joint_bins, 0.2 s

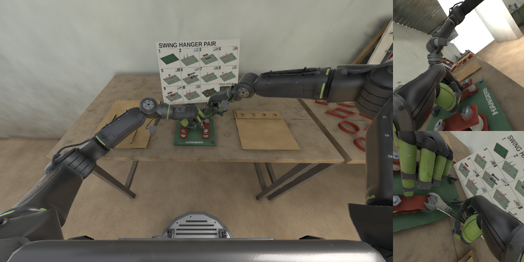R joints 107 32 -123 89 93 -30 10, 579 -97 29, 9 -5 -99, 68 73 3, 5, tips 19 33 106, 19 61 107, 6 45 63, -10 43 56, -22 42 51. L joints 52 31 -56 88 121 -52 -66, 475 -22 44, 0 -62 -78, 1 78 -62, 0, tips 22 -44 80, 18 -49 125, 6 -44 74, -10 -40 66, -23 -39 60. Torso joints 328. Base. Head 0 50. Camera 98 0 463, 64 0 -77, 0 -100 0

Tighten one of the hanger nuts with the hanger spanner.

128 129 129 130 122 127 136 0 128 128 128 128 128 128 128 128 128 128 128 128 128 128 128 128 128 128 128 128 128 128 0 128 128 128 128 129 127 128 128 128 128 128 128 128 128 128 128 128 128 128 128 128
